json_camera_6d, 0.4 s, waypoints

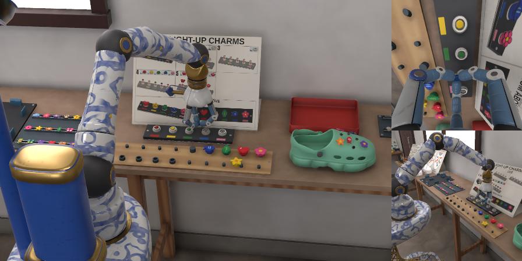R 9 -17 2084, 2 82 57, 69 -43 59, 9, tips 0 -12 132, 11 6 132, -11 6 132. Base. Camera 1236, -4 -81 -58
{"arm": {"position": [0.009, -0.017, 2.084], "rotation": [-0.727, -0.376, 0.574, 0.686, -0.428, 0.589], "gripper": 0.009, "thumb": [0.000, -0.012, 0.132], "index": [0.011, 0.006, 0.132], "middle": [-0.011, 0.006, 0.132]}, "base": [0.000, 0.000, 0.000]}

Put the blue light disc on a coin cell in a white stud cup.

{"arm": {"position": [0.031, -0.023, 2.093], "rotation": [-0.727, -0.378, 0.573, 0.686, -0.435, 0.583], "gripper": 0.000, "thumb": [0.000, -0.011, 0.131], "index": [0.009, 0.005, 0.131], "middle": [-0.009, 0.004, 0.130]}, "base": [0.000, 0.000, 0.000]}
